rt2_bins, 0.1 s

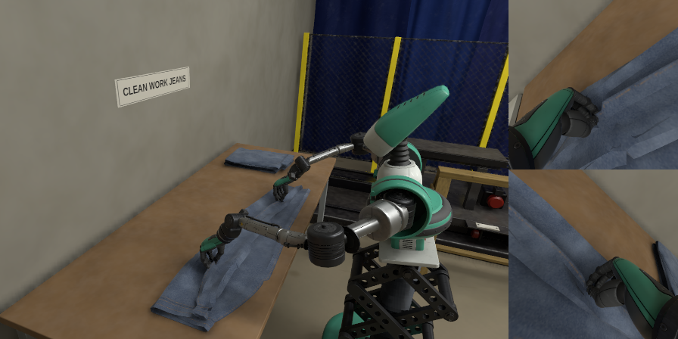R 537 -247 825, -9 1 -100, 99 -6 -9, 0, tips 18 48 121, 23 57 125, 4 53 123, -13 52 122, -27 54 109. L 619 324 831, -9 0 -100, -100 2 9, 0, tips 16 -50 121, 23 -57 126, 3 -54 124, -13 -50 122, -27 -52 110. Base. Camera 166 1230 1620, 31 -87 -39, -94 -35 4

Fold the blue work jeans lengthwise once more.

0 127 128 131 128 128 128 255 128 128 128 128 128 128 128 128 128 128 128 128 128 128 128 127 128 132 128 128 128 254 128 128 128 128 128 128 128 128 128 128 128 128 128 128 128 128 128 128
